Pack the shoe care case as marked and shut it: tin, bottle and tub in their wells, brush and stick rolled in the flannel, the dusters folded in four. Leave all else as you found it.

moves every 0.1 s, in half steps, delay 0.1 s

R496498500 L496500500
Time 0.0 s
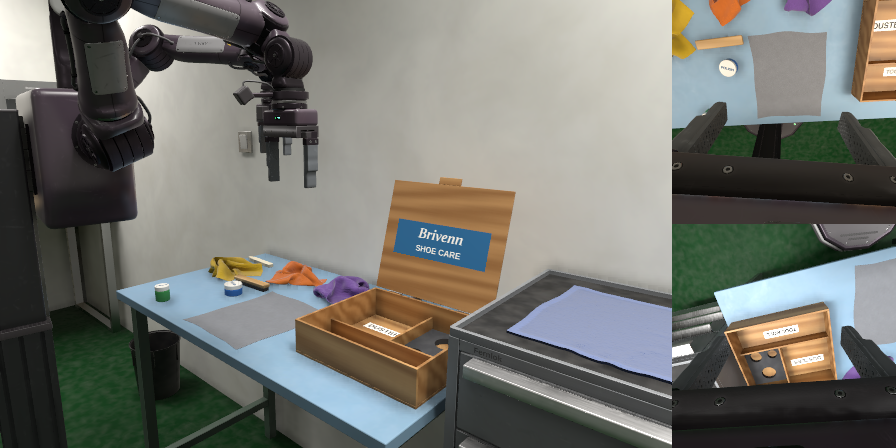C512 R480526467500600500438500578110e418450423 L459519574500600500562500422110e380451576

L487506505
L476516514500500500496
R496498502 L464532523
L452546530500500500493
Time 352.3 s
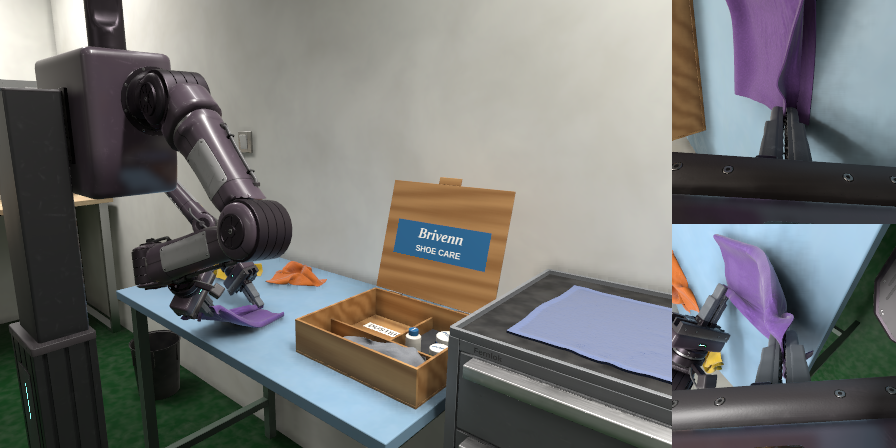C512 R425609521516574565471566431004e469538429 L447626567558569456445572542002e356523612

hold
hold
L498500501501500502518
L500498500
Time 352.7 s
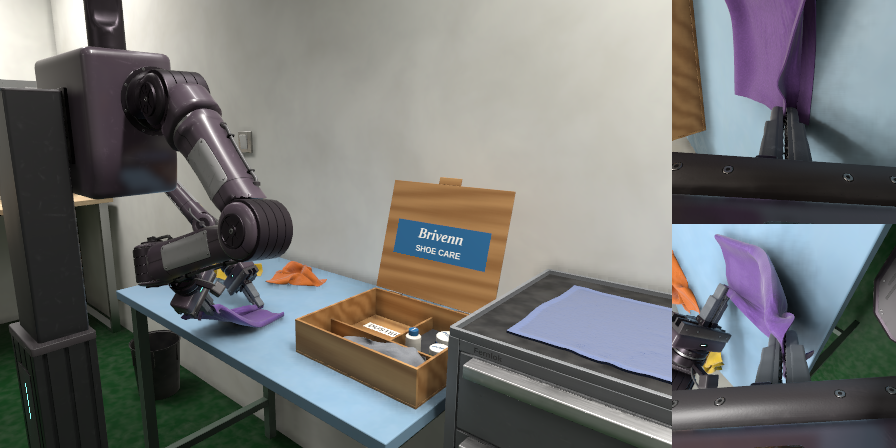C512 R425609521516574565471566431004e469538429 L447626567557569456445572542002e356522612

L503494497
L504490494
L499496498
L501496497
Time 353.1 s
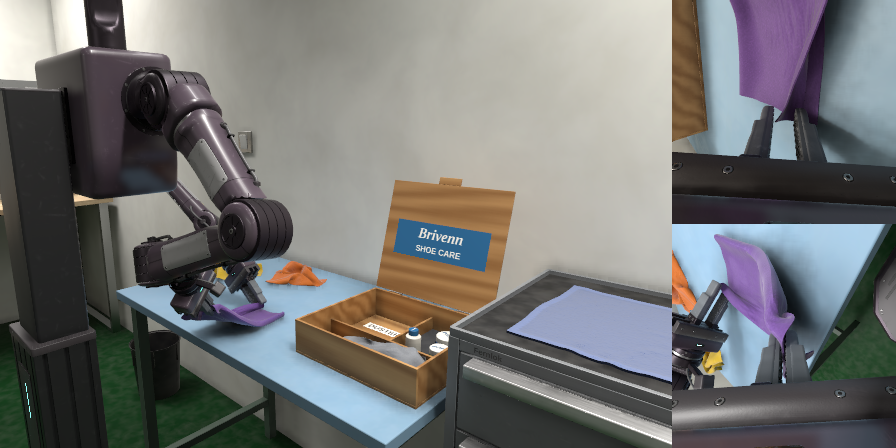C512 R425609520516574565471567431004e469538429 L447624566557570456445572542020e356522612

L501496497
hold
hold
hold
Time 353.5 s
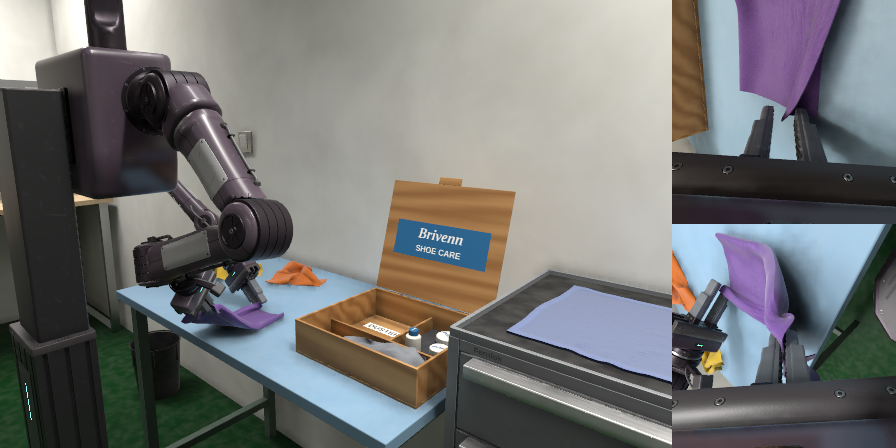C512 R425609521516574565471566431004e469538429 L448624566557570456445572542020e356522612

hold
L497498499
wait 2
L498500501
L496500502
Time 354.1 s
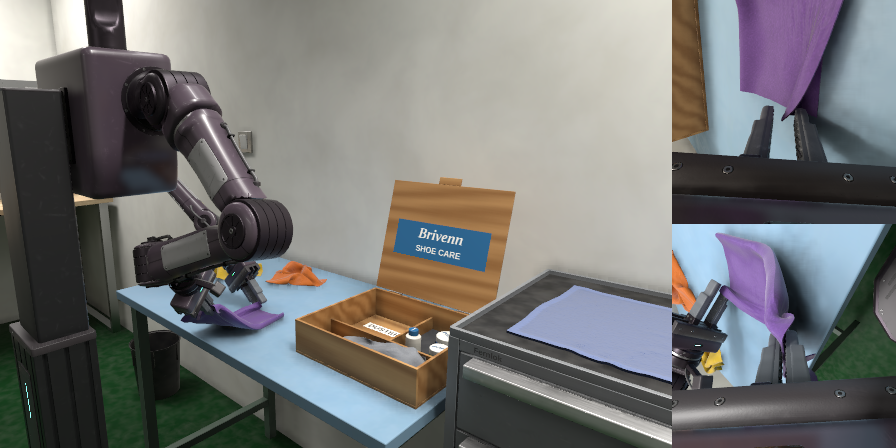C512 R425609521516574565471566431004e469538429 L448624566557570456445572542020e356522612

L486494508499500498500
L474488515
L465484525500496504500
L461480531497492510500
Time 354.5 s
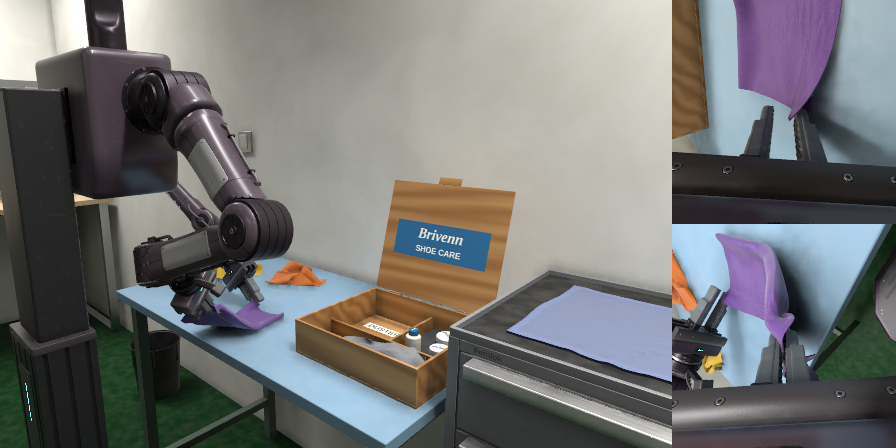C512 R425609521516574565471567431004e469538429 L444622569557569456444572542020e351519614

L464478534496486517500
L470478532495482524503
L475478528493480526500
L476480527493480526504
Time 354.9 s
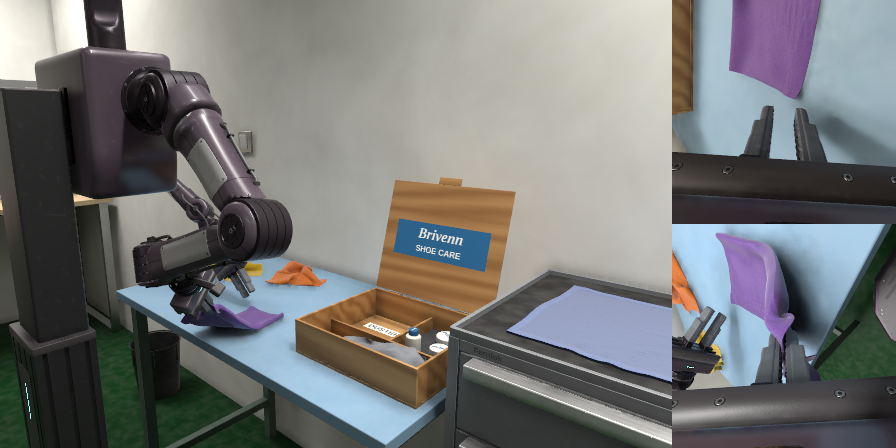C512 R425609521516574565471566431004e469538429 L437618575553575460433566534020e346514616

L479482523493482526500
L480482525495482526500e506474509
L479482523496480523500
L479482523496476523500
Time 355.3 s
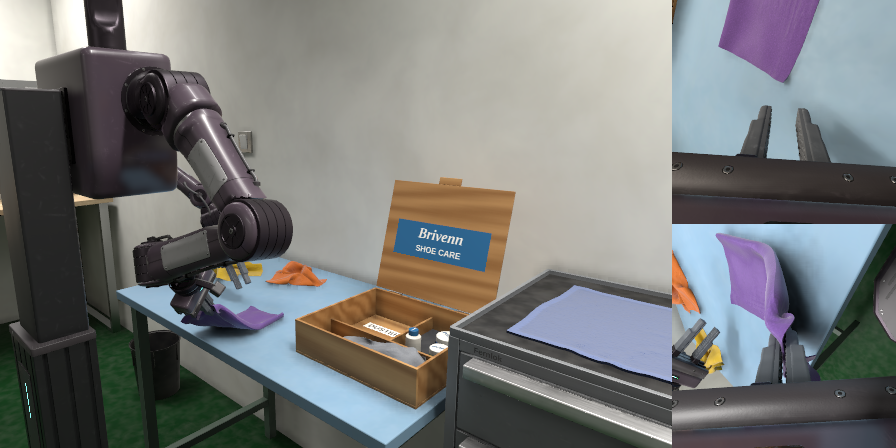C512 R425609521516574565471567431004e469538429 L432614581543583463417552519024e345509618

L481482523497474520500
L482482525500474517503
L482484525500472517500
L482484525500472517500
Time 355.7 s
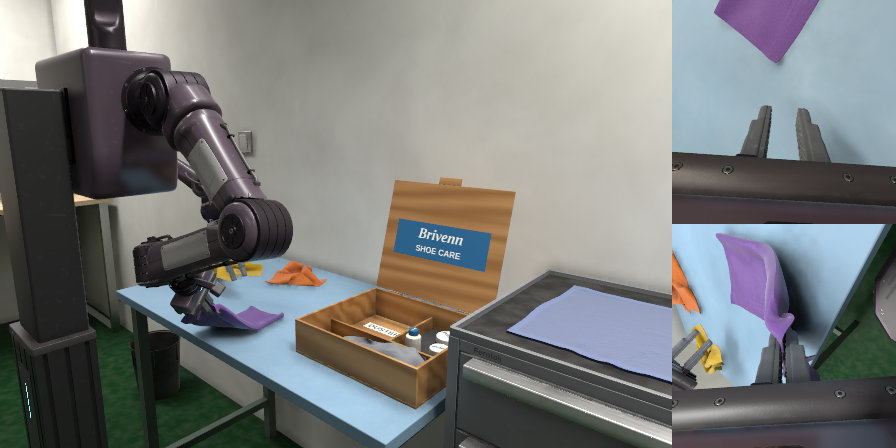C512 R425609521516574565471567431004e469538429 L428610588535589470407537498024e342505619

L484484524500472517500
L486484523500472517504
L486484523500472517500
L487484522500472517500
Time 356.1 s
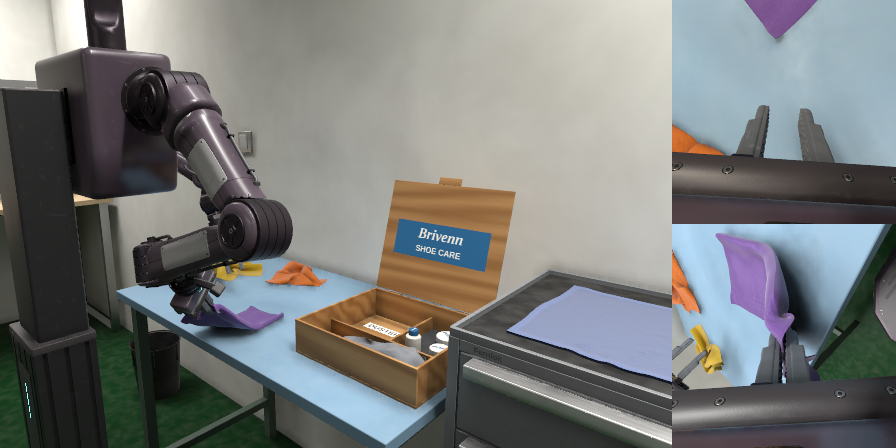C512 R425609521516574565471566431004e469538429 L424606593529593478406524477028e341503619

L487486522500472517500
L489488522500474517500
L490488519502476516500
L492490516502478514500
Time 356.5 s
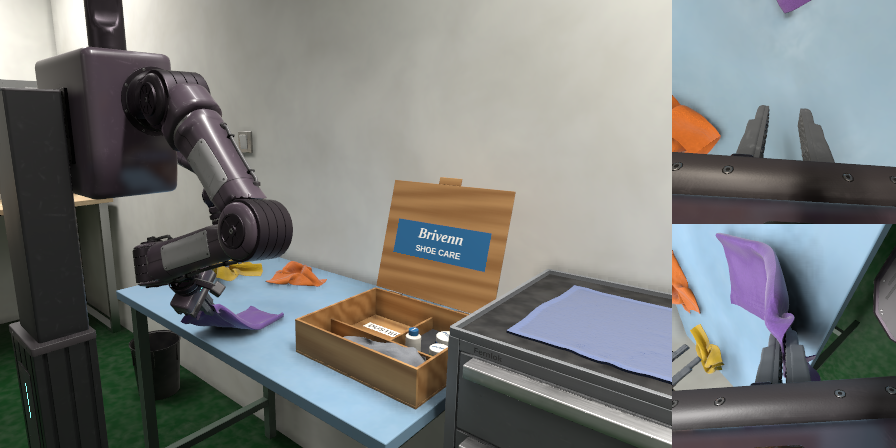C512 R425609521516574565471566431004e469538429 L422604598522596482409514460028e342502619

L494492511500484511500e516490502
L496494506500488506500
L497496503
hold
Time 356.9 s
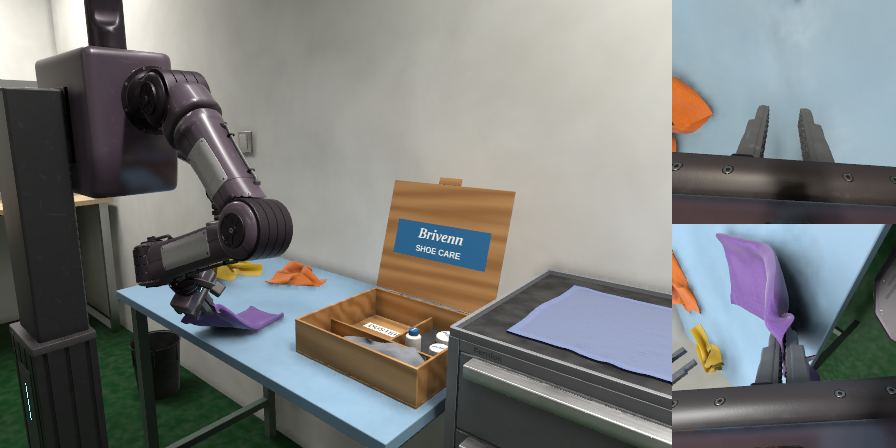C512 R425609521516574565471566431004e469538429 L421602601516598486415506447028e344500620

L499498498500500500500
hold
R499498498498500501500
R502492504495500504500
R506486510490500506500
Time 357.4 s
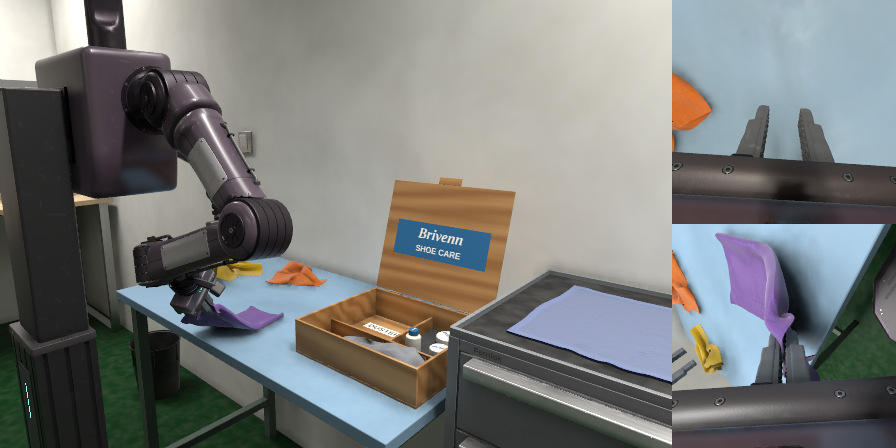C512 R425609521515575564470566431004e470537429 L421602601516598486415506447028e344500620

R511480517485500510500
R513474523482500514500
R511476521482498514500
R509482518483498511500
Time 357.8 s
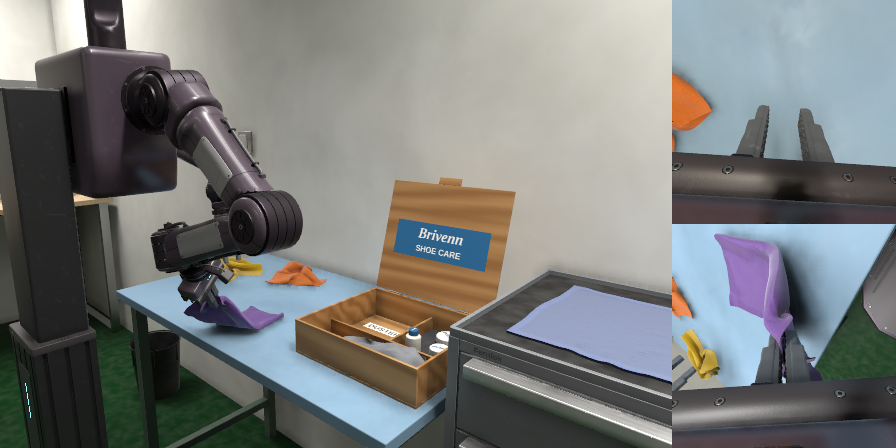C512 R428604525509583555465554424004e476534431 L421602601516598486415506447028e344500620

R507484517485500510500
R504486516487500510500
R503490514489498509500
R506494509488498507500
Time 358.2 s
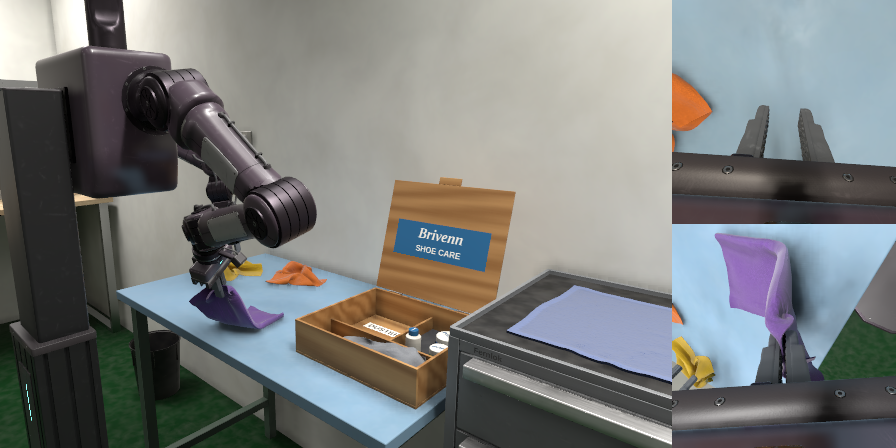C512 R430601530503589546462543418004e478532432 L421602601516598486415506447028e344500620

R505498507488500507500
R507500506486500508500
R511502511485500510500
R512504514483500511500
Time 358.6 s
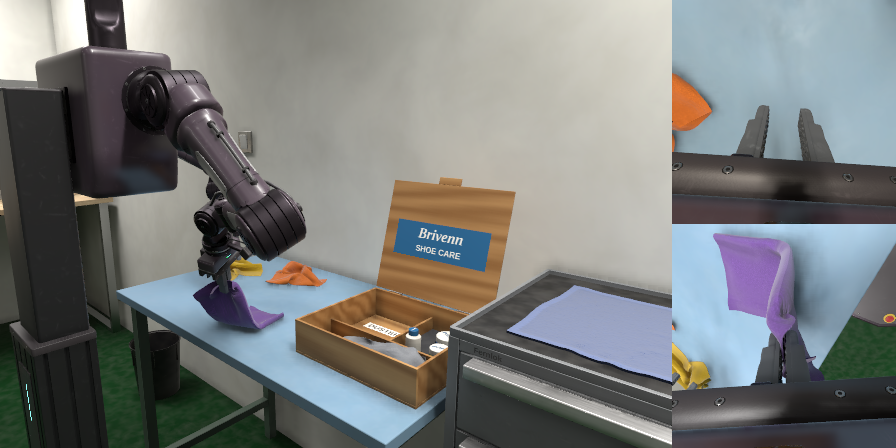C512 R432600533497592538460534415004e471542437 L421602601516598486415506447028e344500620

R511506517481498512500e493546589
R511506521479498513500e547506604
R515506522478498515500e576470603
R520506522476498516500e572456594
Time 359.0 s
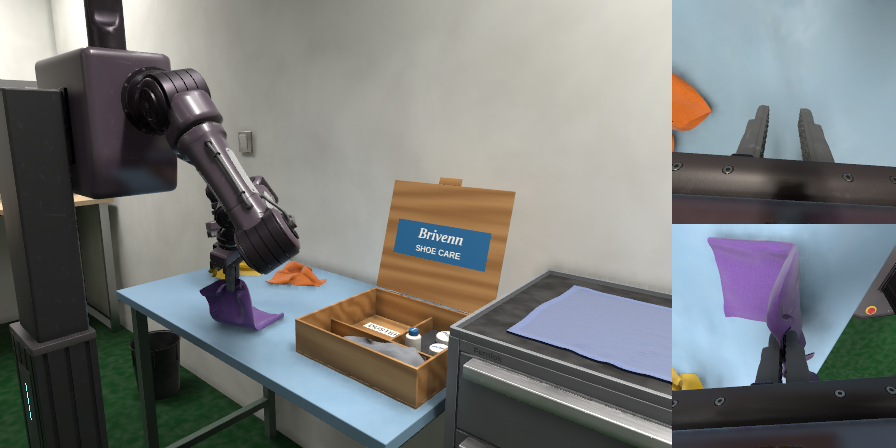C512 R435601537489596527458520412004e473547452 L421602601516598486415506447028e344500620

R519508525476498516500e558454589
R518510527474498517500e543456584
R518512527474500517500e530458580
R519516527474500517500e518464577
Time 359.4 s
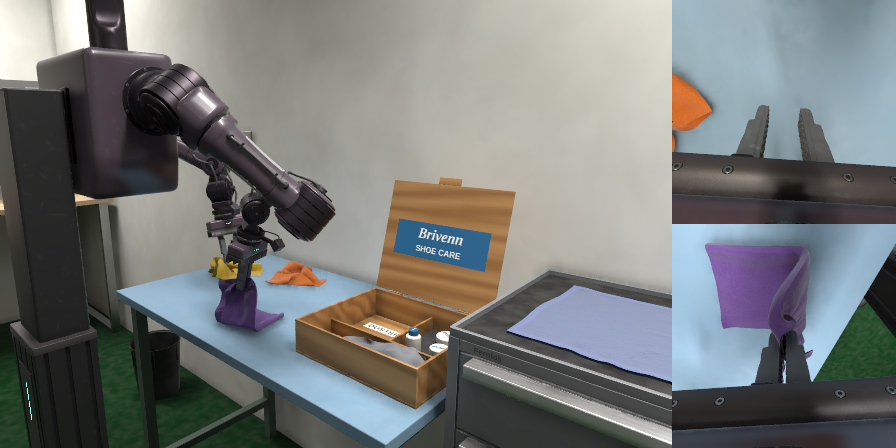C512 R440603544476597506458495409004e487535476 L421602601516598486415506447028e344500620

R519524527475500519500e507472575
R517530526477500518500e496478575
R513532521480500515500e490482571
R510528515483500511500e484486562
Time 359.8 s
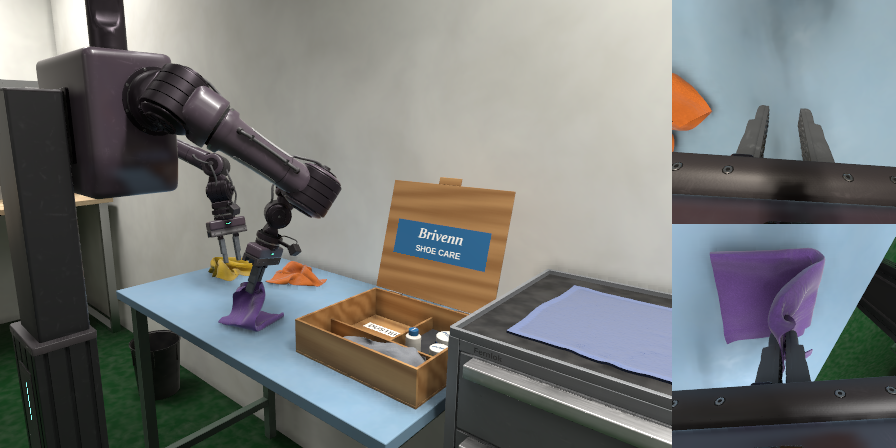C512 R444608550464593490460475412004e488531488 L421602601516598486415506447028e344500620

R508522510488500507500e484490550
R506514504493500505500e489492532
hold
hold
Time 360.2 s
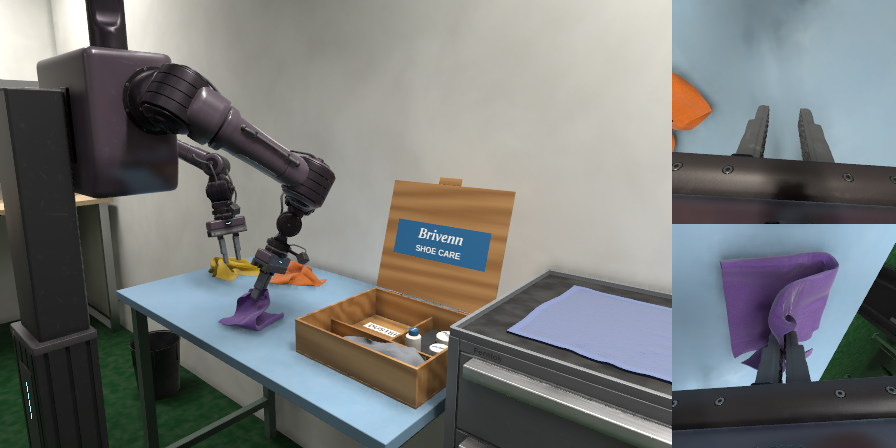C512 R446614553458589481462464415004e485528498 L421602601516598486415506447028e344500620

hold
R499500498
hold
hold
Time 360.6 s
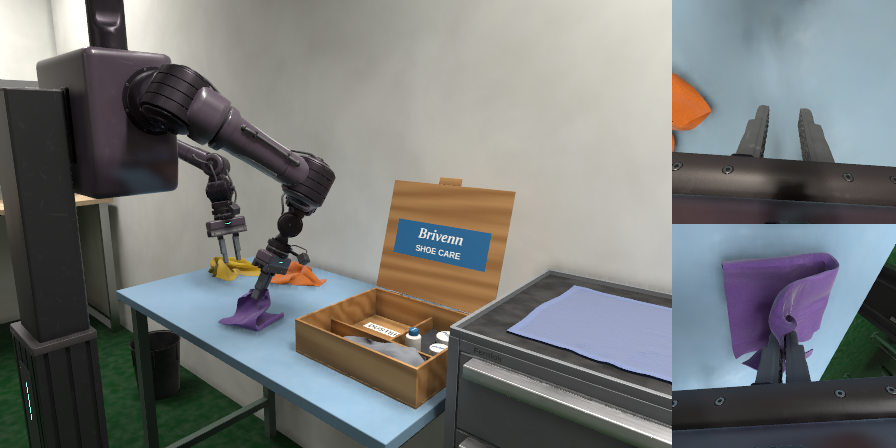C512 R446614553458589481462464415004e485528498 L421602601516598486415506447028e344500620

hold
hold
R500496496
hold
R500498496
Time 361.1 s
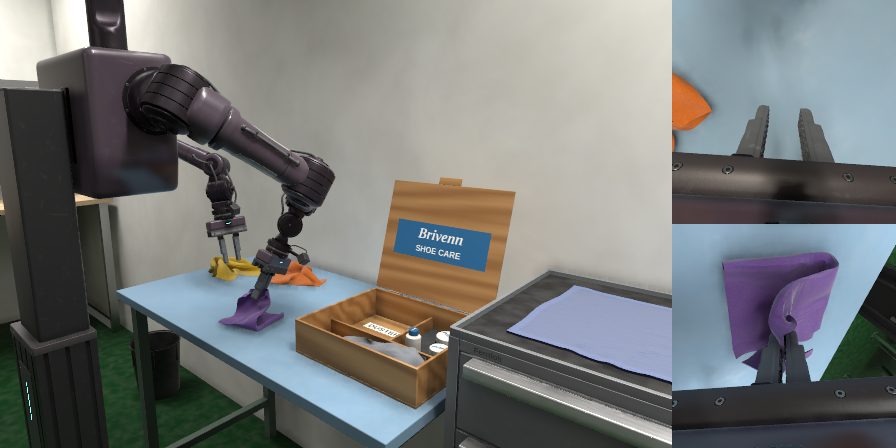C512 R446614553458589481462464415004e485528498 L421602601516598486415506447028e344500620

hold
hold
R501500502496500502500
R504504505495500504500
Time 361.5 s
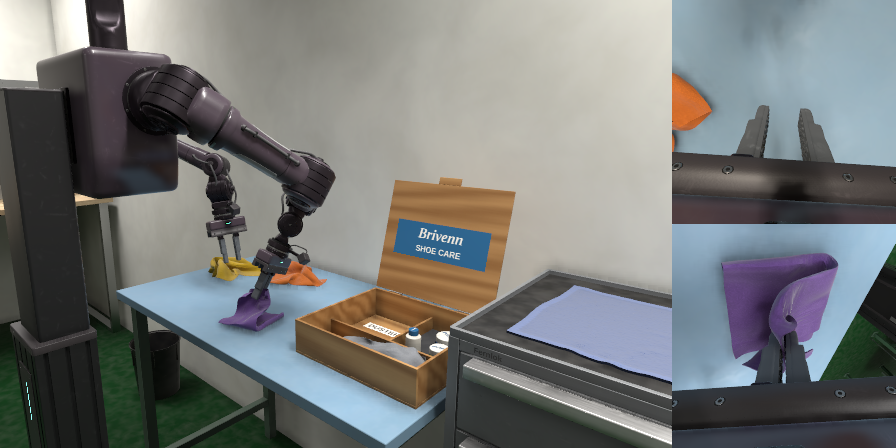C512 R446614553457588480462463415004e485528499 L421602601516598486415506447028e344500620

R506506509493500505500e488484539
R507510512491500506500e481478553
R509514511490500506500e470482560
R506518509490500506500e462488561
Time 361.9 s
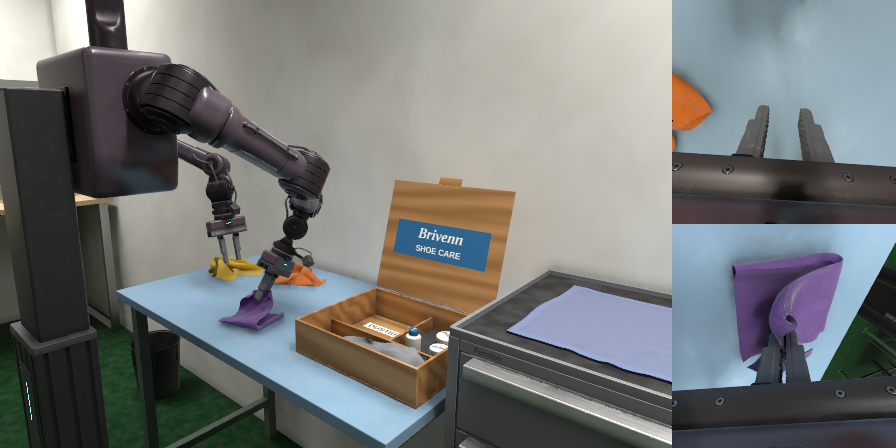C512 R448616555454585475464456418004e483526505 L421602601516598486415506447028e344500620

R504520505491500506500e458492556
R503522501493500505500e452496552 L499498498
R499524498495500504500e448500547
R499520498496500502500e449502540
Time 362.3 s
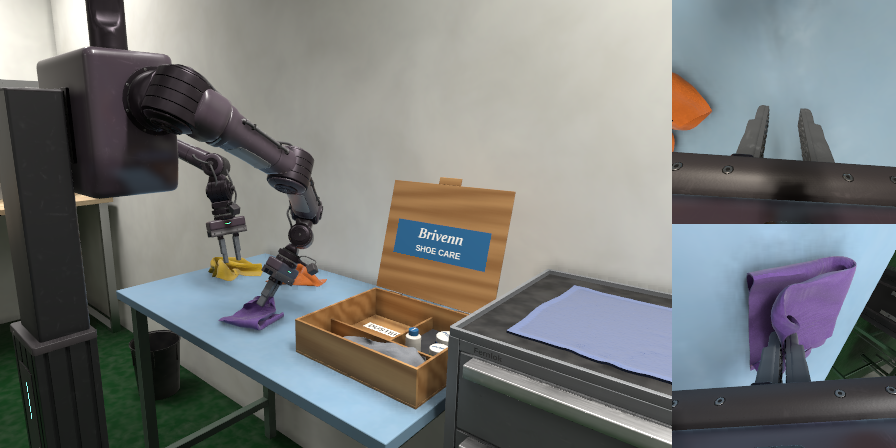C512 R448622557450581469466449421004e472524518 L421602602516598486415506447028e344500620

R499514498498500501500e456504531
R500508496498500501500e464504523
Re476502514
hold
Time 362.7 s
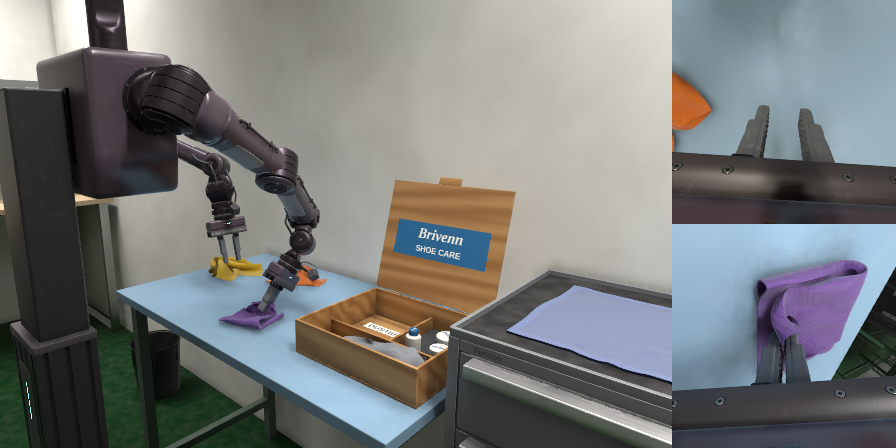C512 R449625558449580468467447422004e466525522 L421602601516598486415506447028e344500620

hold
hold
hold
hold
R497496493
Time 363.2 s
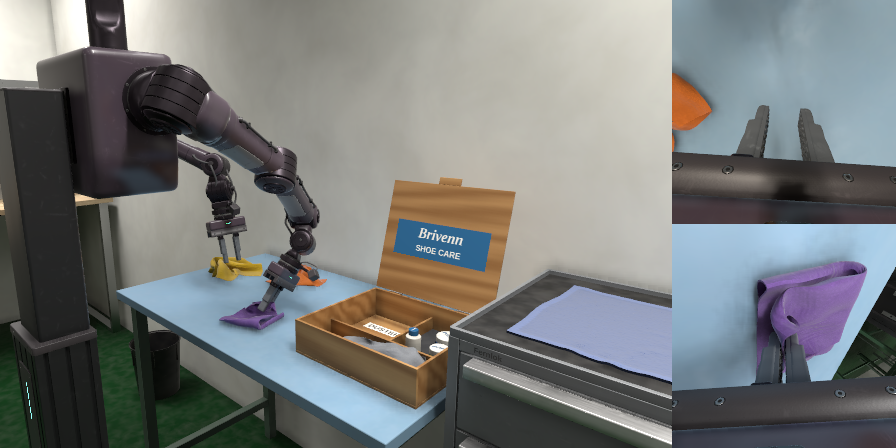C512 R449625558449580468466448422004e465525523 L421602601516598486415506447028e344500620

R495496489
hold
hold
hold
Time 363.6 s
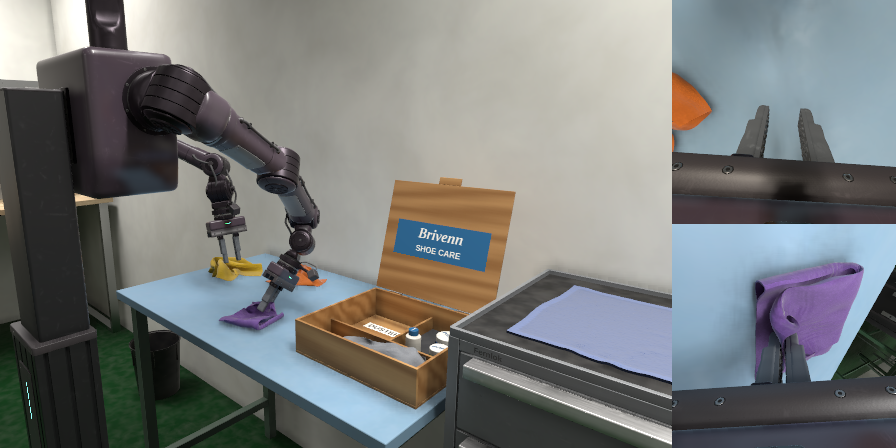C512 R449625557449580468466448422004e467525522 L421602601516598486415506447028e344500620

R498496494
R498496494500500500517
hold
R497494493
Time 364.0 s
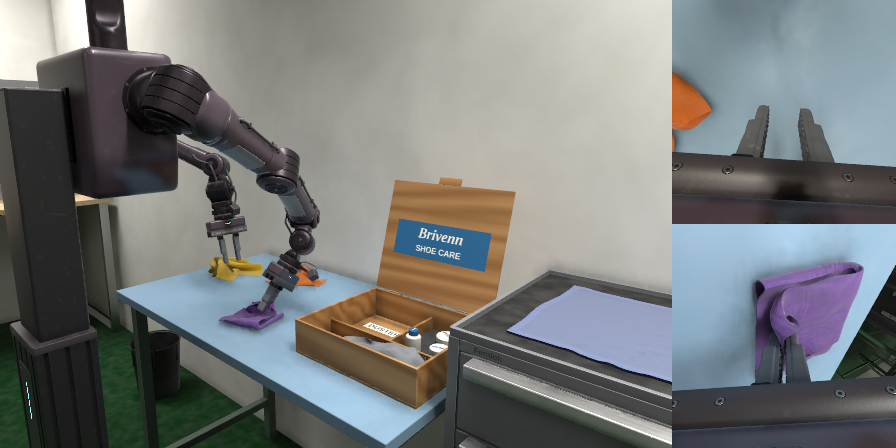C512 R449624557449580468466447422009e467525522 L421602601516598486415506447028e344500620

R495492489
R497490486e523490488
R497490486e522488491
R496492491e511490495
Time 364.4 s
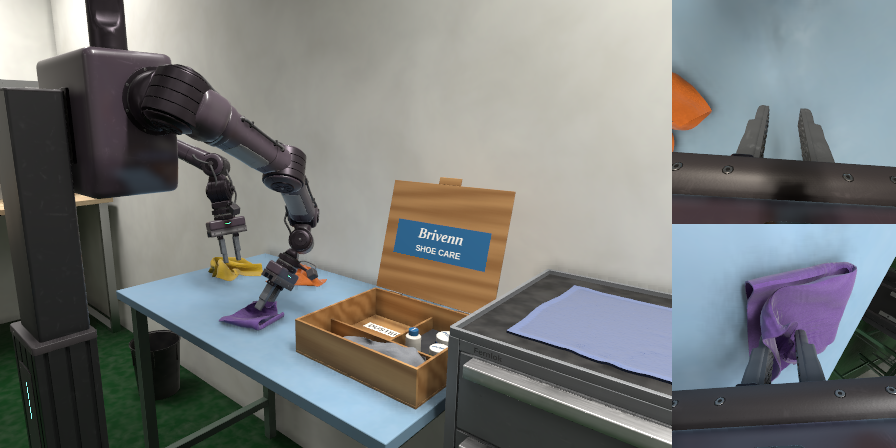C512 R448623556450580468466448422021e471524520 L421602601516598486415506447028e344500620

R497496493
hold
hold
hold
hold
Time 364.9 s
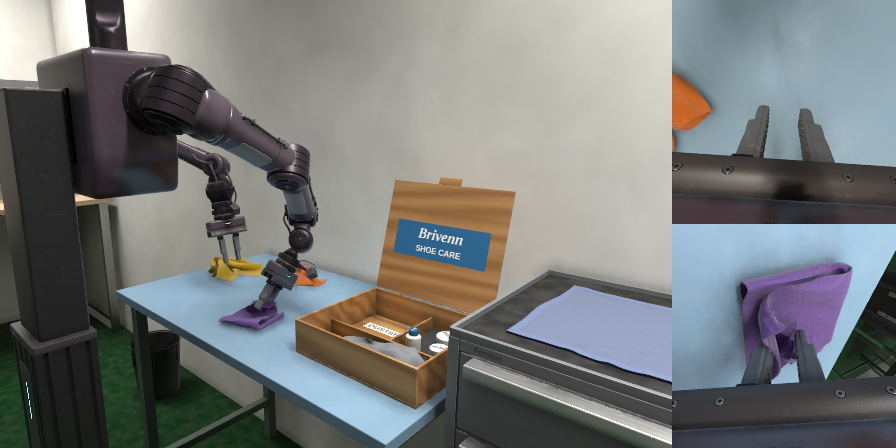C512 R448623555449580468466447422021e473522519 L421602601516598486415506447028e344500620

hold
R498498496
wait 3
R505496502506500498500
R511494511512502493500
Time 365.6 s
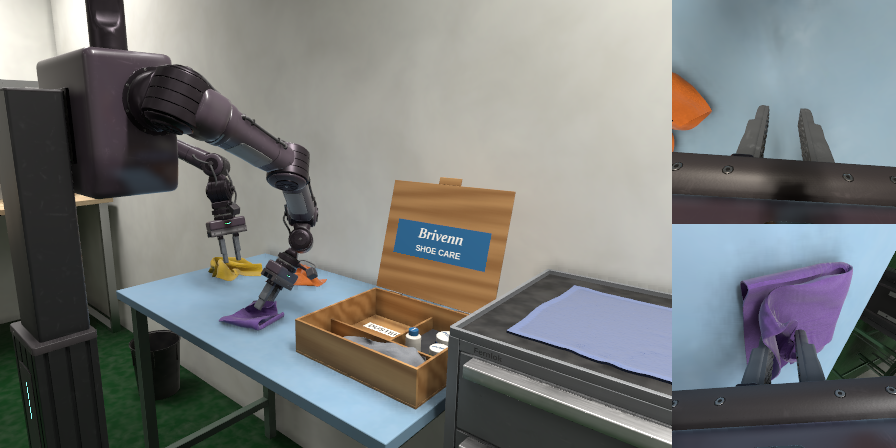C512 R448623556450580468466448422021e474522518 L421602601516598486415506447028e344500620

R516490517517502489500e539478478
R516488519520502485505e541472475
R510484513518506482500e543476463
R503478503516510481512
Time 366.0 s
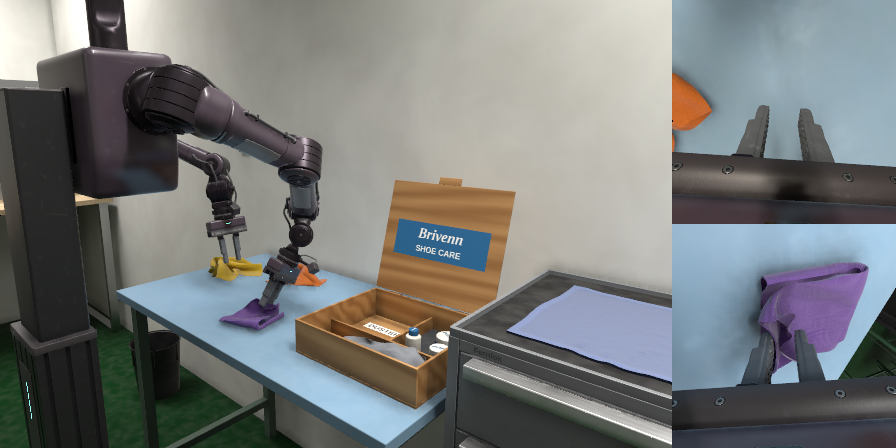C512 R451621560457588480460462416021e484517510 L421602601516598486415506447028e344500620

R499470498513512478500
R498466494509514475514
R498466494507516474500
R497470493507518475506
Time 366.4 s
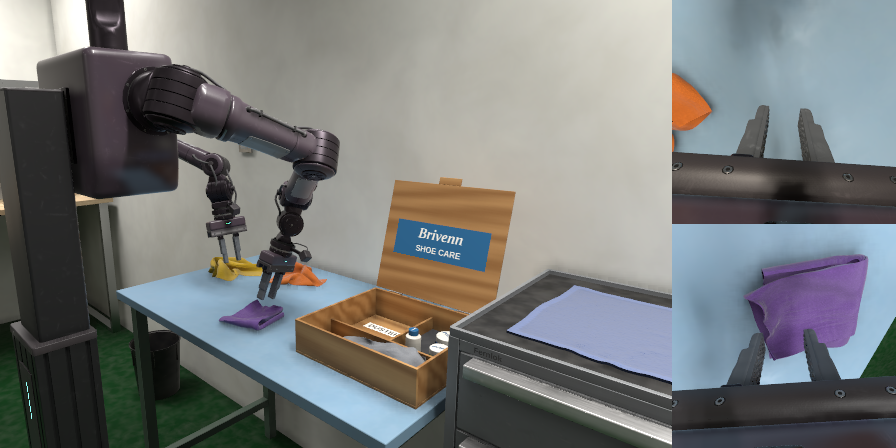C512 R451614560473596492447478418038e491513503 L421602601516598486415506447028e344500620

R494478491504522479500
R494486490500524485506
R494490490500526489500
R490492487501530491505
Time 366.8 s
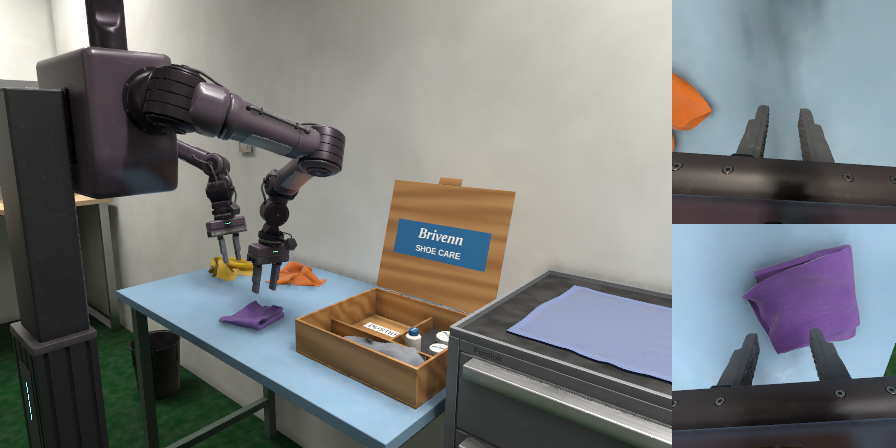C512 R450610559485599497433488427050e492513501 L421602601516598486415506447028e344500620

R488492486499530492500
R489492483499530492505
R488494481499530492500
R485496480499530492504
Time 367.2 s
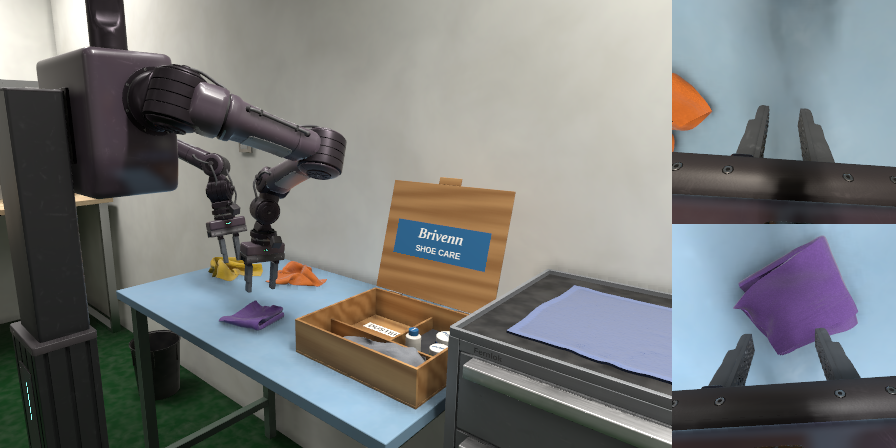C512 R448609556493600500415494447060e492515499 L421602601516598486415506447028e344500620

R486496482499526492500e496502506
R487498484501522493500e497492510
R490498487500518494500e497494510
R492498490498512496500e498502505
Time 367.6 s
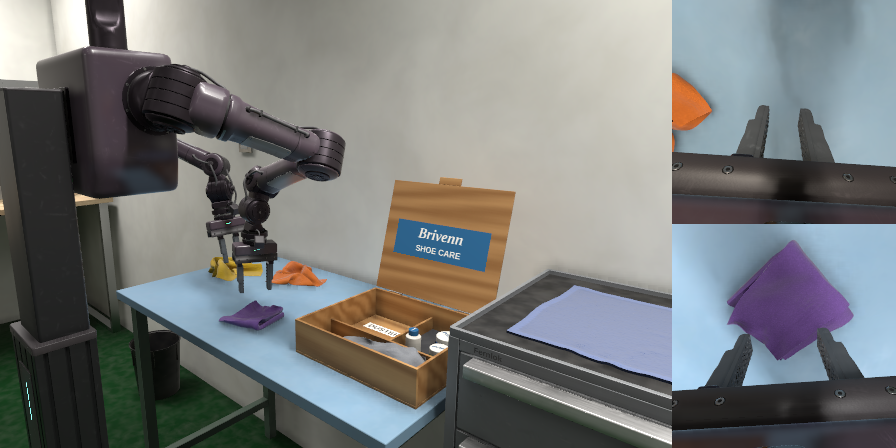C512 R445608553498600501407498463064e492514500 L421602601516598486415506447028e344500620

R497500493499506498500e499502503
R500500496500502500503
R499498498
hold
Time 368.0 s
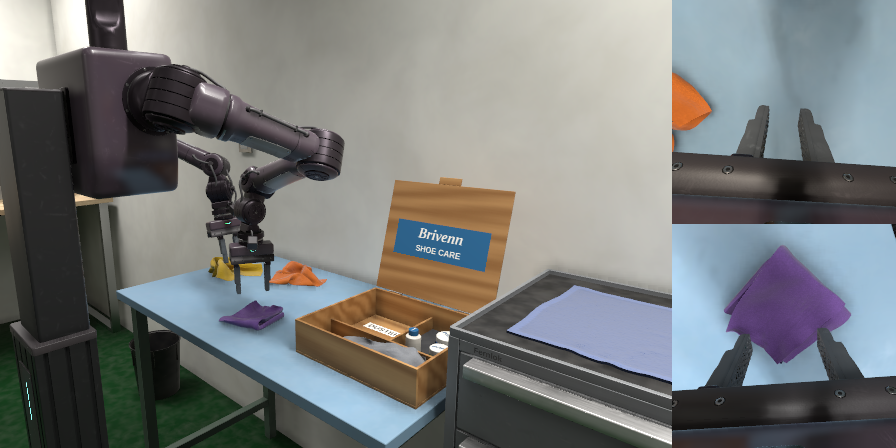C512 R445608552500600500405500469064e492515501 L421602601516598486415506447028e344500620

hold
hold
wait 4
R502500499
hold
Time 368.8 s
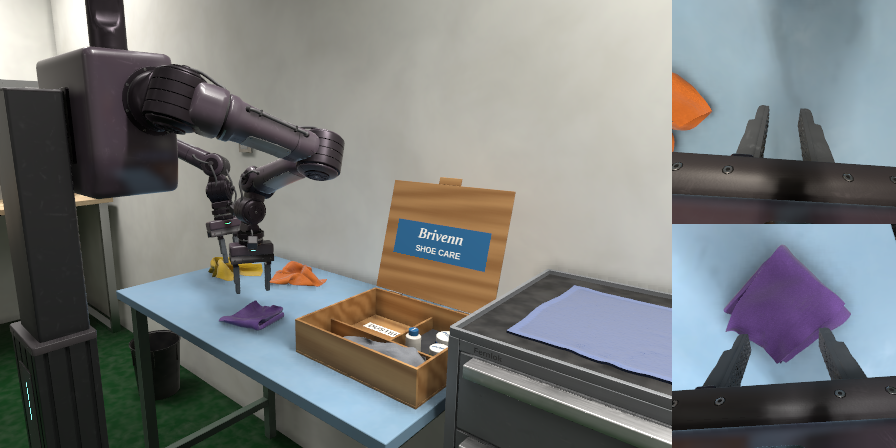C512 R444608552500600500405500469067e492514501 L421602601516598486415506447028e344500620

hold
hold
R497510499502502499500
R497524499502504499500
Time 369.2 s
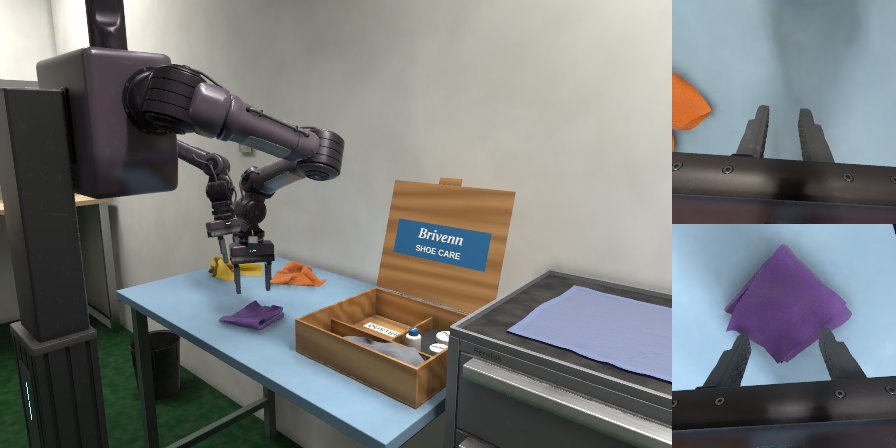C512 R445608552500600500405500469067e492514501 L421602601516598486415506447028e344500620

R497538499500506500500
R496548500500508500500
R494554502500510500500
R496554502500508500500
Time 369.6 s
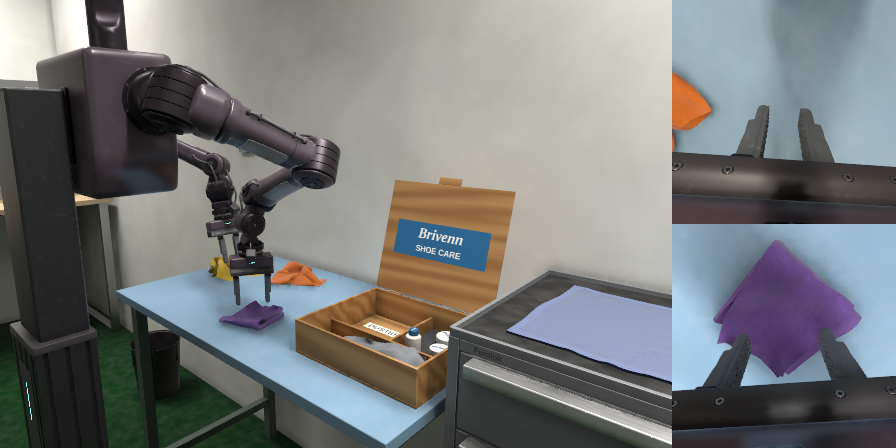C512 R444620553500600500403500475067e488521501 L421602601516598486415506447028e344500620

R497540499502506499500
R497522499502504499500
R497508499
R499502498
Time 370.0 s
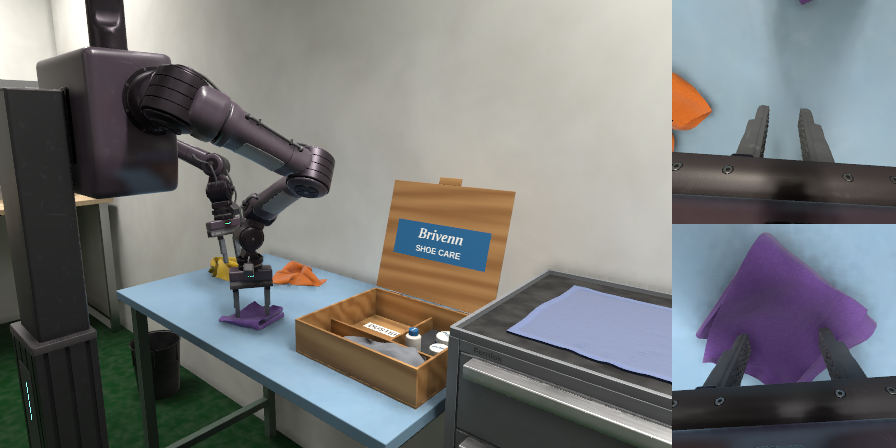C512 R443626553500600500402500478067e486524501 L421602601516598486415506447028e344500620

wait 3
R499500498
R499504498
R500506496
R500504496
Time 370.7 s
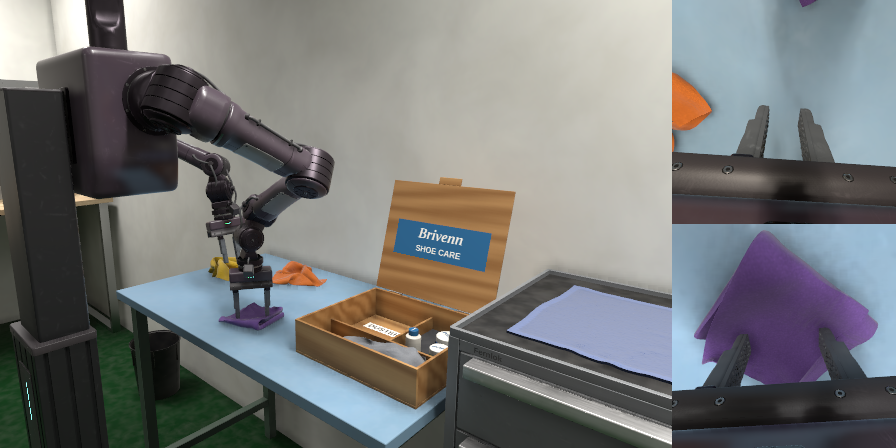C512 R443627553500600500402500478067e486524502 L421602601516598486415506447028e344500620

R498504494500494500500
R496506491500486500500
R495506487500478500500
R491506484500472500500
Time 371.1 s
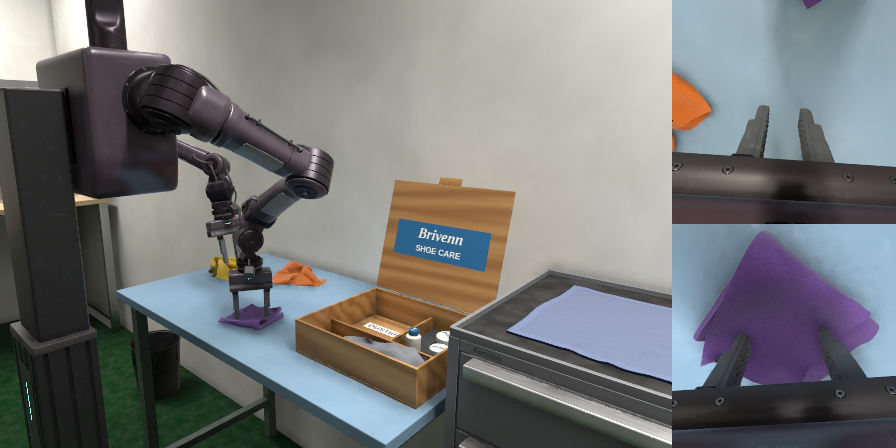C512 R443627553500600501404500473067e486524502 L421602601516598486415506447028e344500620

R491506482500466500500
R492504480499464498500
R492504480497464499500
R490504480498462501500
